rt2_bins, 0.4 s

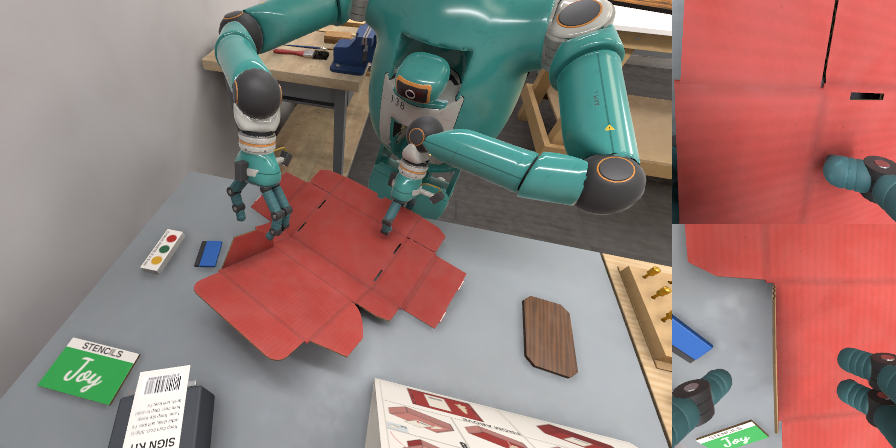R 595 -112 143, 35 10 -93, -3 100 9, 68, tips 0 -43 144, 12 42 144, -12 43 144. L 354 80 22, 29 2 -96, 96 0 29, 45, tips 0 32 129, 12 -31 131, -12 -30 131. Base. Camera 830 215 607, -54 -34 -78, -56 83 2

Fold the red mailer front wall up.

0 71 128 129 127 129 128 114 128 126 129 128 130 129 128 130 129 128 128 128 128 128 128 164 128 128 128 128 128 128 128 128 128 128 128 128
